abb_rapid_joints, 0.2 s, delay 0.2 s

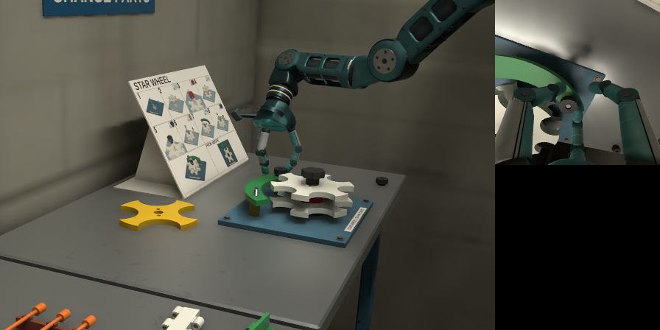R joints -12 36 52 39 -93 84, 544 164 78, 0 -1 -100, 31 -95 1, 46, tips 0 -29 152, 26 15 152, -30 17 153. Torso joints 825. Base. Camera -543 1213 485, 72 -64 -26, -65 -75 5
MoveAbsJ [-11.6,36.1,52.3,39.3,-92.7,84.0], vmax, fine, tool0;
g_MoveTo 45.8;
Set_thumb [0.0,-29.4,151.9];
Set_index [25.9,14.9,152.4];
Set_middle [-29.8,17.2,152.8];
Set_torso [824.9];
Set_base [0.0,0.0,0.0];

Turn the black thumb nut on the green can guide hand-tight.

MoveAbsJ [-11.8,28.3,65.7,40.3,-96.9,87.9], vmax, fine, tool0;
g_MoveTo 43.1;
Set_thumb [0.0,-30.2,152.9];
Set_index [25.1,15.0,152.0];
Set_middle [-24.4,14.7,152.4];
Set_base [-0.2,0.0,0.1];
